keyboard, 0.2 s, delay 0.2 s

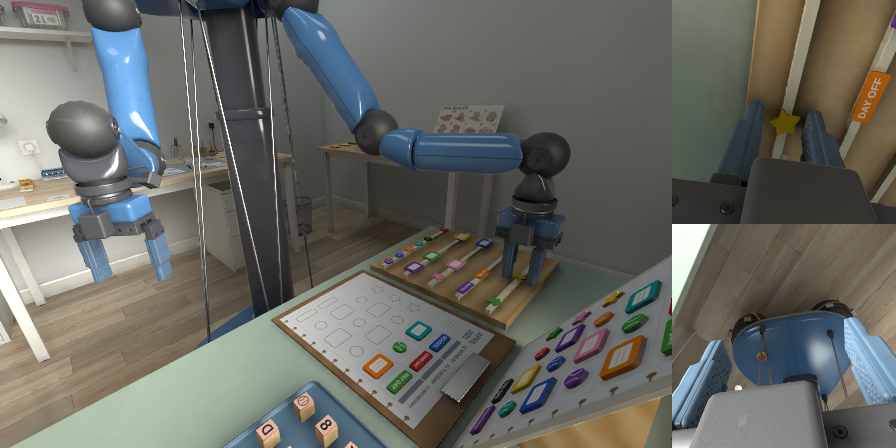R -346 246 452, 0 100 0, -100 0 5, 94. L 334 331 526, 0 100 0, -68 0 73, 34. Base. Camera 362, -2 37 93, 100 5 0

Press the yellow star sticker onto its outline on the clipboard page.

L> x31
